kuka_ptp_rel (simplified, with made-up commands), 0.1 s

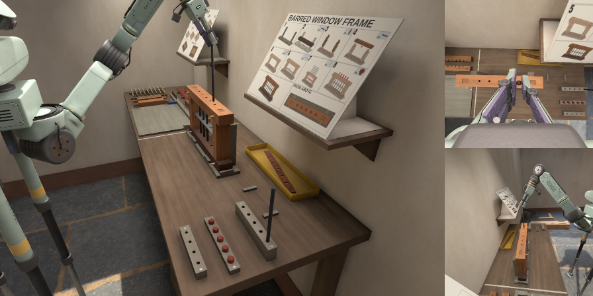R joints -46 121 51 60 -89 -110 -24, 798 96 508, 50 0 -87, 2 -100 1, 9. Torso joints 609. Base. Camera 444 -871 622, 33 81 -48, 93 -38 0

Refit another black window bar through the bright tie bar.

PTP_REL {A1 -0.55, A2 -0.41, A3 -0.25, A4 -0.30, A5 0.33, A6 0.09, A7 0.98}
GRIP(0.3)
